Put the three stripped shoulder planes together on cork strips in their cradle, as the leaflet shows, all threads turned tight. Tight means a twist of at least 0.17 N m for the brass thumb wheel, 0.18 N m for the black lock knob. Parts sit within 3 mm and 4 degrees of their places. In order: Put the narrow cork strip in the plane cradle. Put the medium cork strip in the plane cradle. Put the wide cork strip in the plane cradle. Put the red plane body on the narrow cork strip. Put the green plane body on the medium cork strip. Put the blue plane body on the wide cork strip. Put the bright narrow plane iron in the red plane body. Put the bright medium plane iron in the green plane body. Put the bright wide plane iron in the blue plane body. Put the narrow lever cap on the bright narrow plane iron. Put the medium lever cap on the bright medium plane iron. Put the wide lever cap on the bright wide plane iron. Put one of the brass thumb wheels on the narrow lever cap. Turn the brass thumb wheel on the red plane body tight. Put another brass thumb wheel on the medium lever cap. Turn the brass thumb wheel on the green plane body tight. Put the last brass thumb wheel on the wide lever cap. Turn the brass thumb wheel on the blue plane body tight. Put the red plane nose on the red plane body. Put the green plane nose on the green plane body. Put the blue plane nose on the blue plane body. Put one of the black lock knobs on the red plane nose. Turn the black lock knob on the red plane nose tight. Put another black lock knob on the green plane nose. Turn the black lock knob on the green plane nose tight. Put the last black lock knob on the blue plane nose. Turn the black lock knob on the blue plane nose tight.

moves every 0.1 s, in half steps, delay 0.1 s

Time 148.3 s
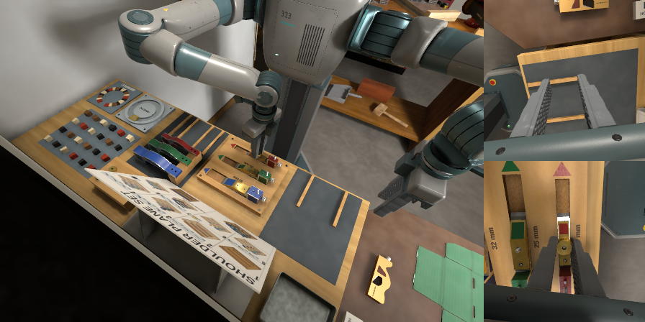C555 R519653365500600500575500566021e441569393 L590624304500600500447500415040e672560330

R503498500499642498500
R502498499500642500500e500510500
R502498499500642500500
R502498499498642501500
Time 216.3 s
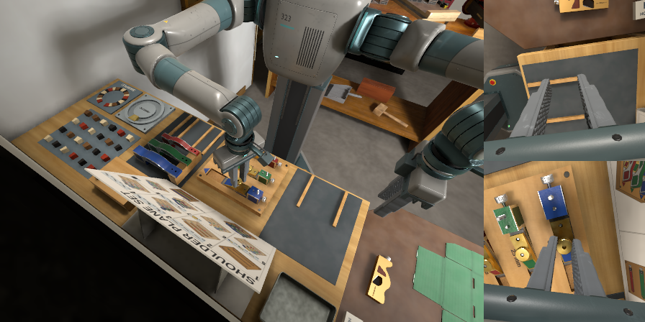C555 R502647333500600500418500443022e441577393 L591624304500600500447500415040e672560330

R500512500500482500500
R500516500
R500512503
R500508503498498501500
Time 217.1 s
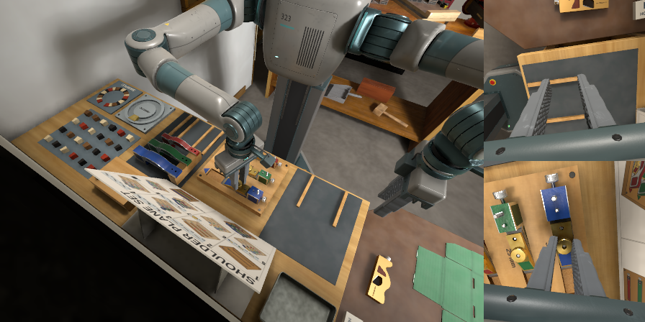C555 R502651333500600500423500436022e442579392 L591624304500600500447500415040e672560330

R500504503
hold
hold
R500500503500546500500
R500500503500592500500
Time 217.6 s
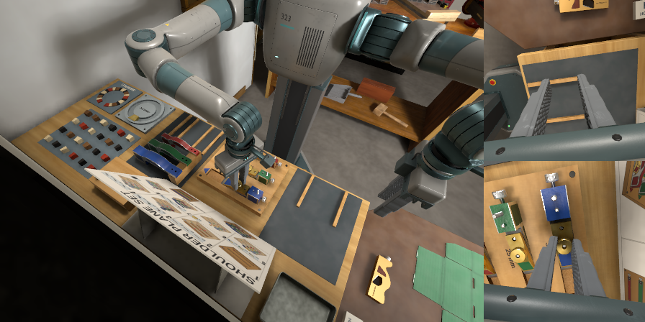C555 R502651333500600500423500436022e442579392 L591624304500600500447500415040e672560330

R500500503500628500500
R501500502499638498500
R501500502499642498500
R501500502499642498500
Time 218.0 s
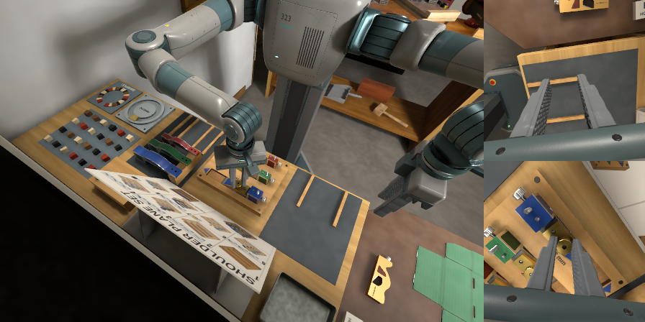C555 R502651333499600500400499493022e442580392 L591624304500600500447500415040e672560330

R501500502500642497500
R501500502499642498500
R501500502499642498500
R501500502499642498500
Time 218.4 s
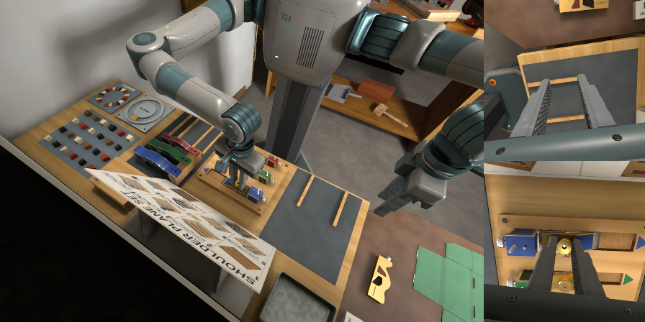C555 R502651333500600500428500569022e442581393 L590624304500600500447500415040e672560330

R501500502499642498500
R501500502499642498500
R503500500499642498500
R503500500499642498500
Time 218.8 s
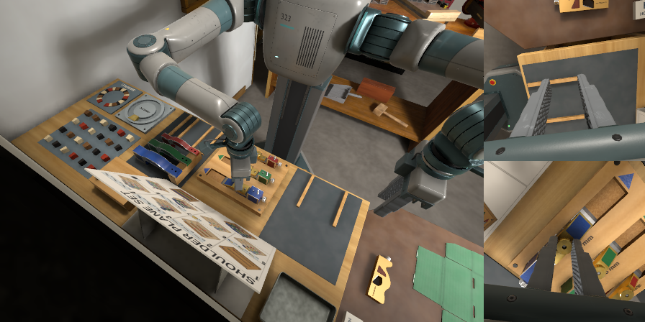C555 R502651333500600500503500600022e442583393 L590624304500600500447500415040e672560330

R503500500499642498500
R503500500500642500500
R503500500500642500500e505504496
R503500500498642501500
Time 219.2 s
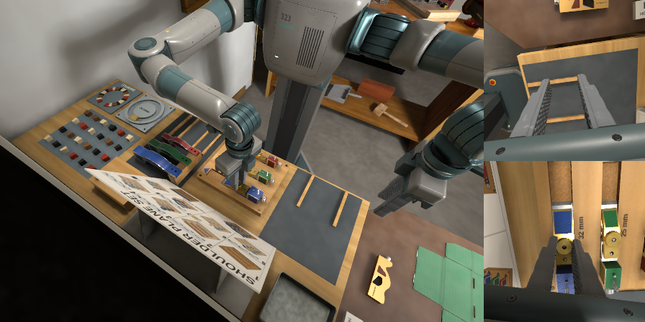C555 R502651333500600501577500564022e442585393 L590624304500600500447500415040e672560330

R502500499497642500500
R500500500497642500500
R500500500499642498500
R500500500500642500500
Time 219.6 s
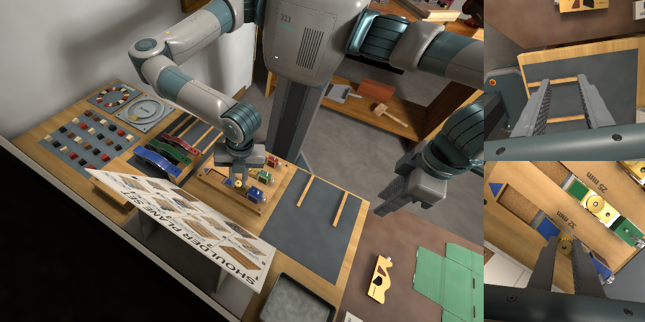C555 R502651333500600500599500486022e442585393 L591624304500600500447500415040e672561330

R500500500500642500500
R500500500498642501500
R501500502498642501500
R501500502498642501500
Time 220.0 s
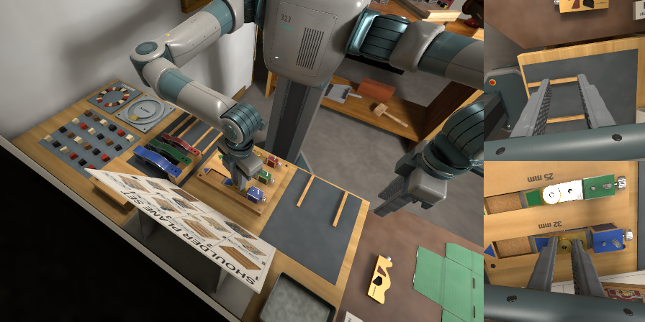C555 R502651333500600500556500417021e442587393 L591624304500600500447500415040e672561330

R501500502500642500500
R501500502500634500500
R501500502500594500500
R500500503500550500500
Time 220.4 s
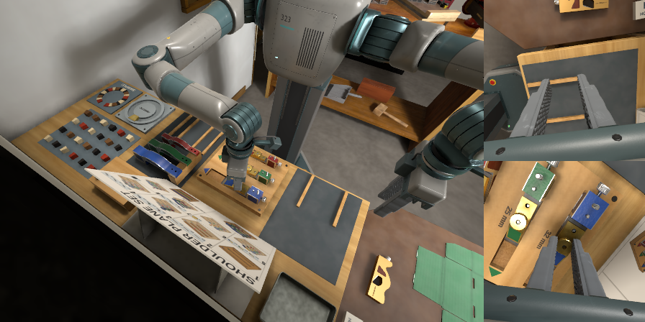C555 R502651333500600500477500403021e442590393 L591624304500600500447500415040e672561330

hold
hold
hold
R500500503499502498510
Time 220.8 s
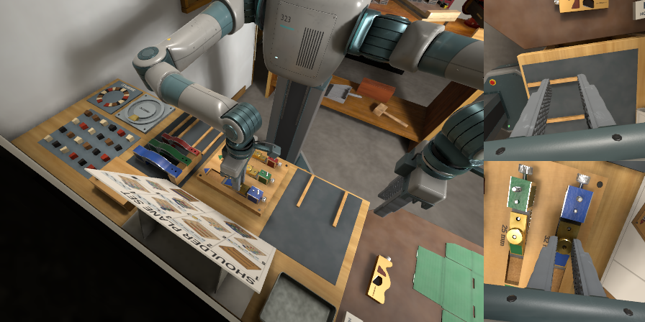C555 R502651333500600500457500410021e443590393 L591624304500600500447500415040e672561330

hold
hold
R500498503500500500500
R500498503500492500500
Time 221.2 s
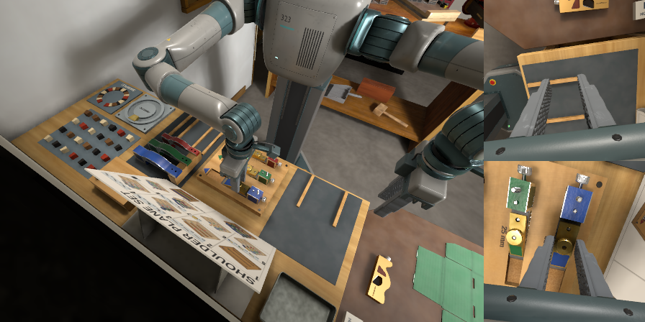C555 R502652333500600500456500410031e442591393 L591624304500600500447500415040e672561330

R500498503500452500500
R500498503500408500500
R500498503500374500500
R500498503498362501500
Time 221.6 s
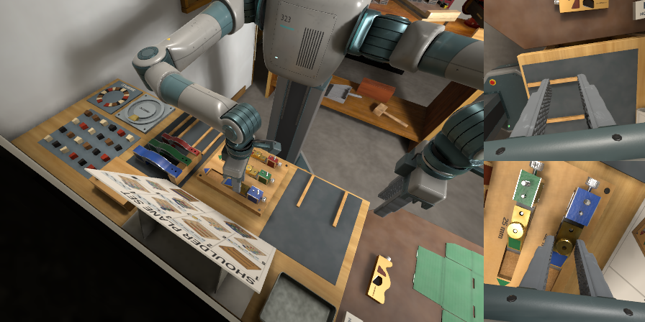C555 R502652333500600500478500403031e442590393 L591624304500600500447500415040e672561330

R498496501498358501500
R500496503499358498500
R500498503500358500500
R500498503500358500500
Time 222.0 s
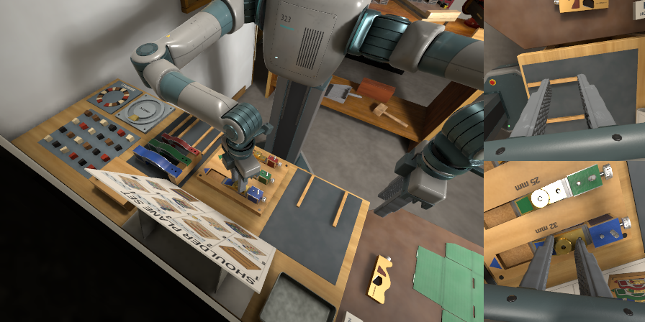C555 R502652333500600500557500418031e442587393 L591624304500600500447500415040e672561330

R500498503500358500500
R500498503499358498500
R500498503499358498500
R498498501499358498500
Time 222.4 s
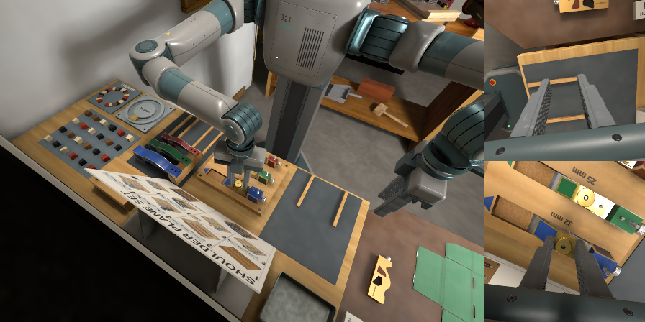C555 R503652333500600500599500488031e442586393 L591624304500600500447500415040e672561330

R500498503500358500500
R500498503500358500500
R500498503500358500500
R500498503500358500500
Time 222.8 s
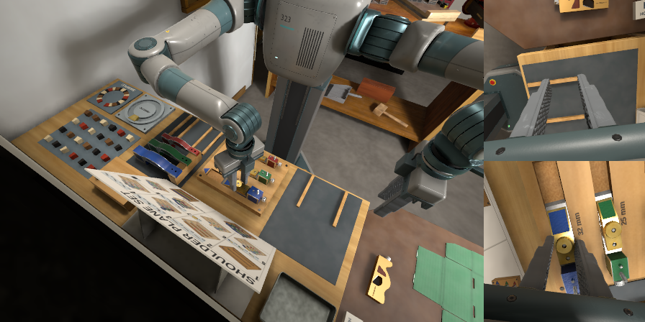C555 R502652333500600500575500567031e442584393 L591624304500600500447500415040e672561330

R500498503500358500500
R500496503500358500500
R500496503500358500500
R498498504500360500500
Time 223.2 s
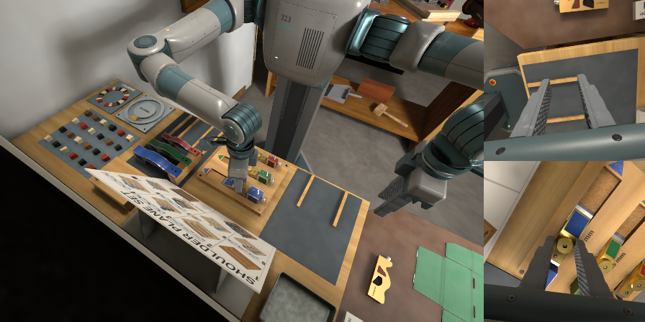C555 R502652333500600500500500600031e442583392 L591624304500600500447500415040e672561330

R498498504500360500500
R498498504500358500500
R500498503500358500500
R500498503500358500500
